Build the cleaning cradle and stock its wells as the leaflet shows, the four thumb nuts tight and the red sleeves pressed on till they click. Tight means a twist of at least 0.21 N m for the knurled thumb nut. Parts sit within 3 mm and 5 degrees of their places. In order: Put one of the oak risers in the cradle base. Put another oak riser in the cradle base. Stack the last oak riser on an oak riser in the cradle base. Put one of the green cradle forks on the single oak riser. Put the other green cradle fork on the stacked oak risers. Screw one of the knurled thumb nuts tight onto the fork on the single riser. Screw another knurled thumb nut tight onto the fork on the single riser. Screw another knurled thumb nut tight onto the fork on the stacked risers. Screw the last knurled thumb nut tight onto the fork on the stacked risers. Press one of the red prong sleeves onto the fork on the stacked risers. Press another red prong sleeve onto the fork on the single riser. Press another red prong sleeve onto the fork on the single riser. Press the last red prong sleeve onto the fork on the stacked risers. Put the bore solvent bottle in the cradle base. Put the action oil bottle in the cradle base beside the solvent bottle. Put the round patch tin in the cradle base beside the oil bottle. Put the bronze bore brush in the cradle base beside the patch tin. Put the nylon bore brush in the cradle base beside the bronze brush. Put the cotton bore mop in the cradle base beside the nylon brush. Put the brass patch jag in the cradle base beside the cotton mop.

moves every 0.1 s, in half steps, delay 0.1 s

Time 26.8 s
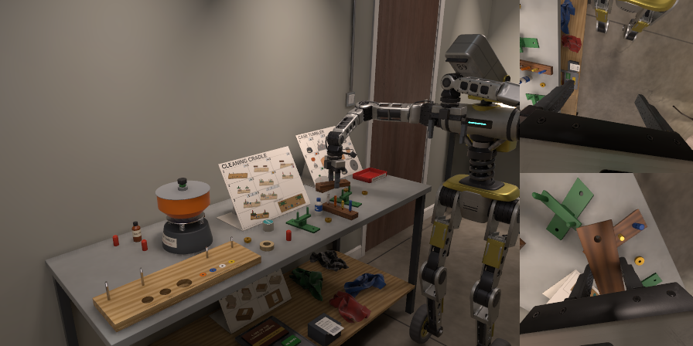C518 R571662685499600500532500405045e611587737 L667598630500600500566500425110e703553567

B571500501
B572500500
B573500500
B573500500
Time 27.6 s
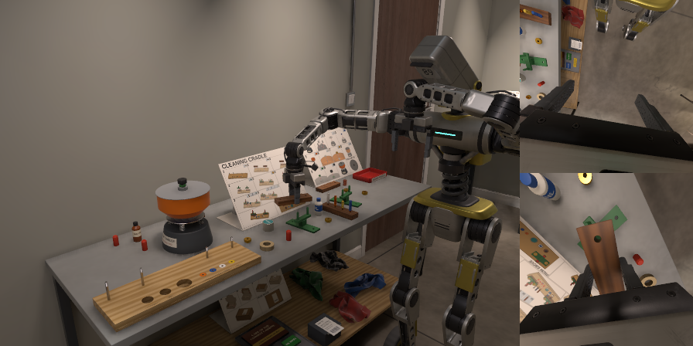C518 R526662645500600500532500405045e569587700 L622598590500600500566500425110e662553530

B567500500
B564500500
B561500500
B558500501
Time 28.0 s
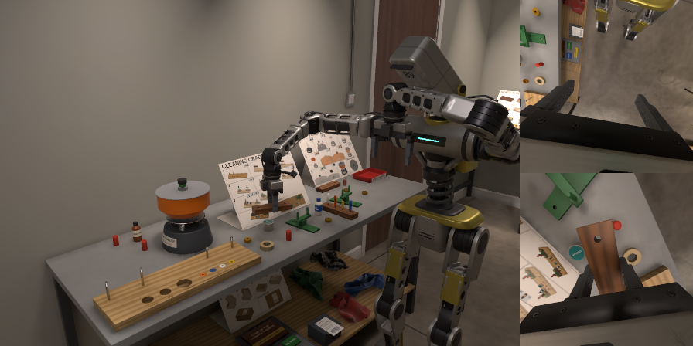C518 R504662625500600500532500405045e547587680 L600598570500600500566500425110e640553511

B555500501
B551500500
B546500500
B541500500
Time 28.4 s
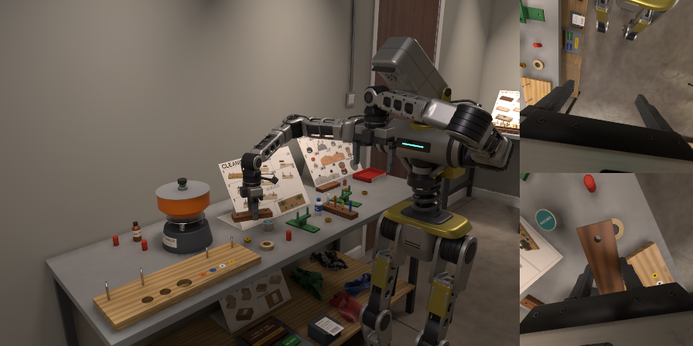C518 R484662607500600500532500405045e525587660 L580598552500600500567500425110e618553491

B536500500
B531500500
B525500500
B520500500
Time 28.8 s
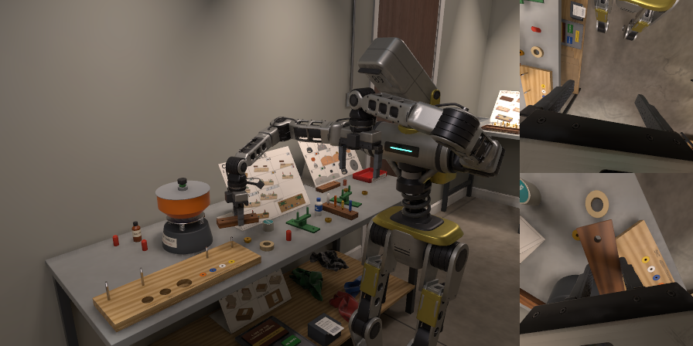C518 R473662597500600500532500405045e515587651 L568598542500600500567500425110e607553482

B514500500
B509500500
hold
hold
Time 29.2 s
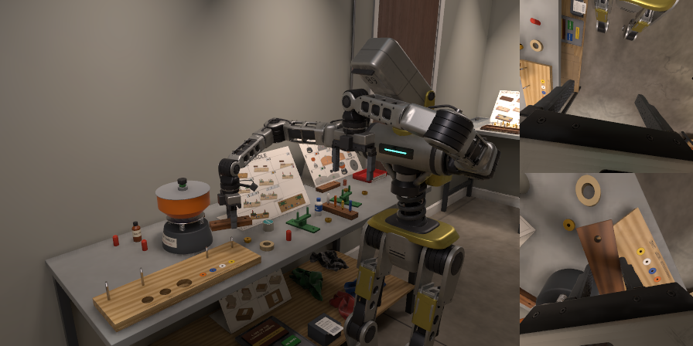C518 R469662593500600500532500405045e512587648 L564598539500600500567500425110e604553479

hold
R497500496500494500500
R492500489500488500500
R487500482500480500500
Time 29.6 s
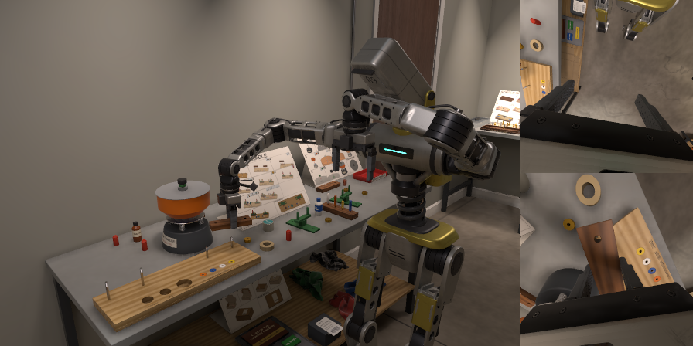C518 R469662593499600500534500406045e511587648 L565598539500600500567500425110e604553479

R485498478500476500500
R485498476500472500500
R485500476500472502500
R485502478500474502500
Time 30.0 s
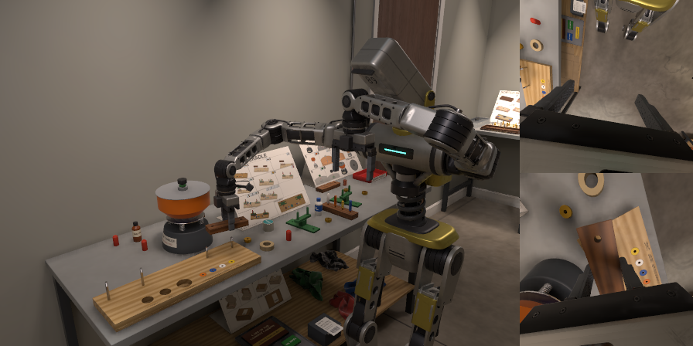C518 R466662589500600500550500413045e509587643 L564598539500600500567500425110e604553479

R487504480500478500500
R490512485500482500500
R492520489500486500500
R495520495
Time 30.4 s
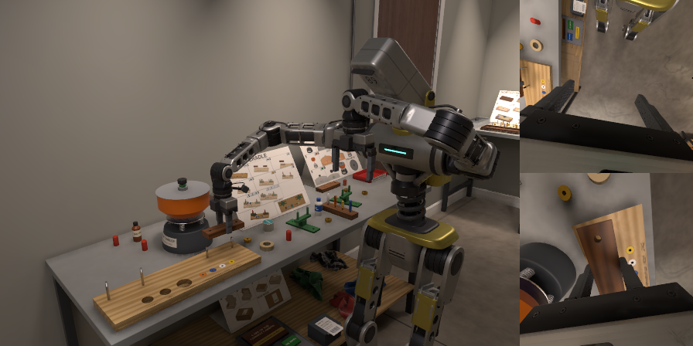C518 R463663584499600500564500423045e507588638 L564598539500600500567500425110e604553479

R497516496498498500500
hold
R500502500
hold
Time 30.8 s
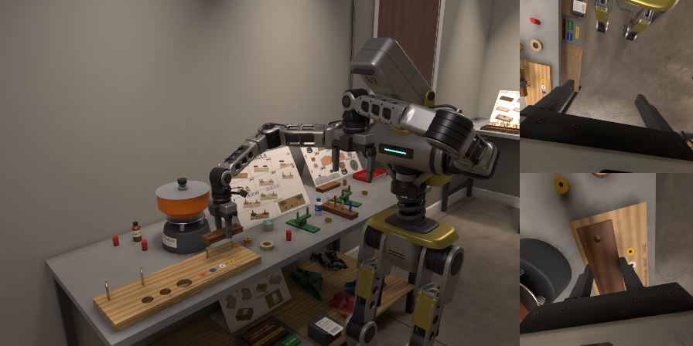C518 R462667583500600499567500425045e506589637 L564598539500600500567500425110e604553479

hold
hold
hold
R498498498
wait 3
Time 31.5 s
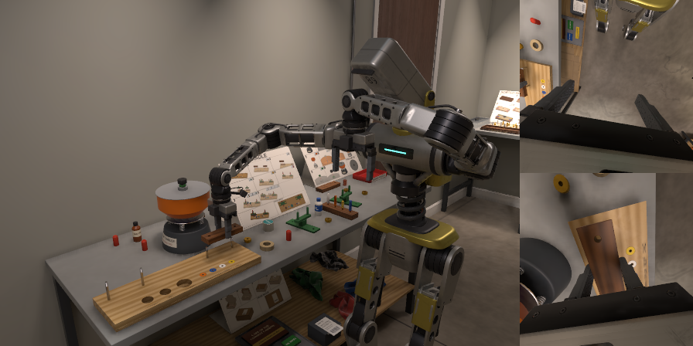C518 R462667583500600499567500425045e506589636 L564598539500600500567500425110e604553479

R491510509502498502500
R484522516
R484528518
R488524514
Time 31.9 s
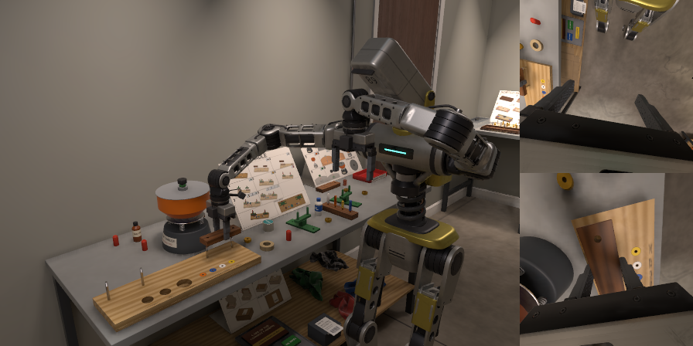C518 R460670585499600500567501426045e506590636 L564598539500600500567500425110e604553479

R493520509
R498518502
R500514500
R500510500
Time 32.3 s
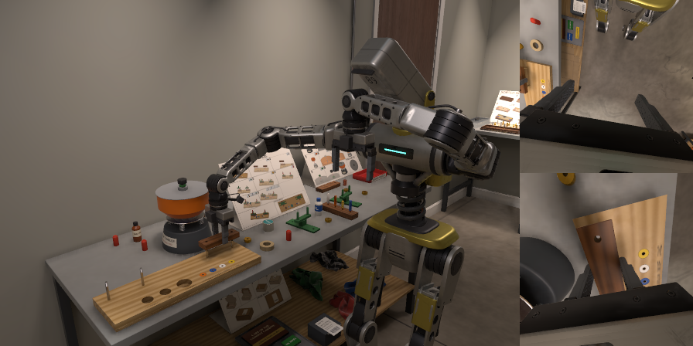C518 R458674587499600500567501426045e506592635 L564598539500600500567500425110e604553479

R500506500
hold
hold
hold
R500502502494498501500
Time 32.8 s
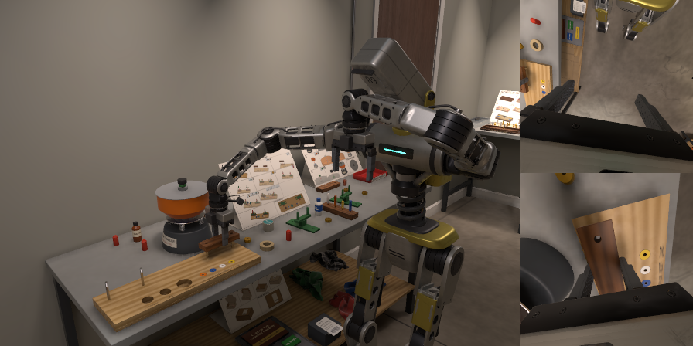C518 R458675587499600500567501426045e505592634 L564598539500600500567500425110e604553479

R500504502490498499500
R500508502492500499500
R500510502
R500510502498500500500
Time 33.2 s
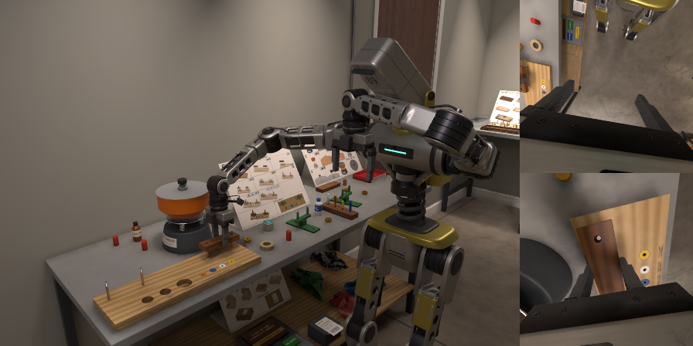C518 R458676587499600495568497426045e506593636 L564598539500600500567500425110e604553479

R500508502
R500506502502500498500
R500508500504500497500e494496485
R500510500506500499500
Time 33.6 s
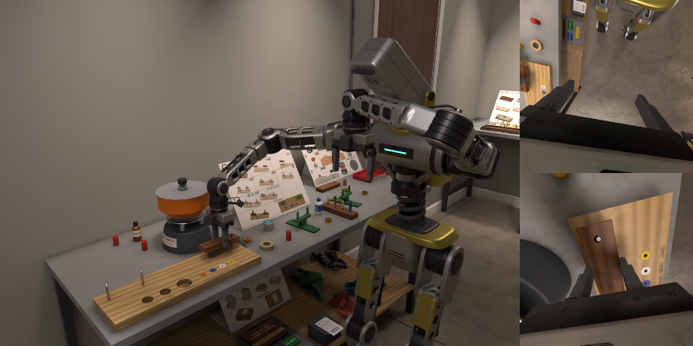C518 R458678587500600494567496426045e506594636 L564598539500600500567500425110e604553479

R500506498506500501500
R500504500506500501500
R500500500
hold
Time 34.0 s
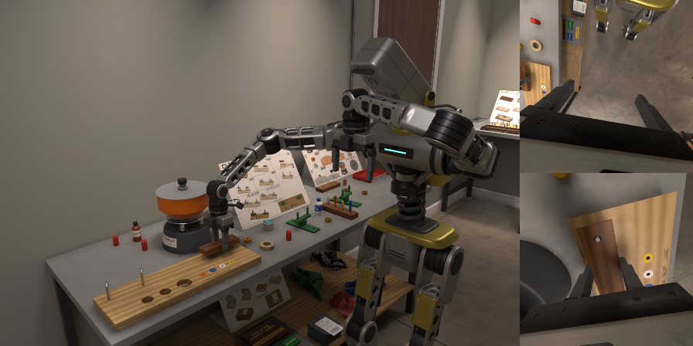C518 R458680587500600499567499426045e505593633 L564598539500600500567500425110e604552479

hold
R500514500
R500526500500500502500
R502524498
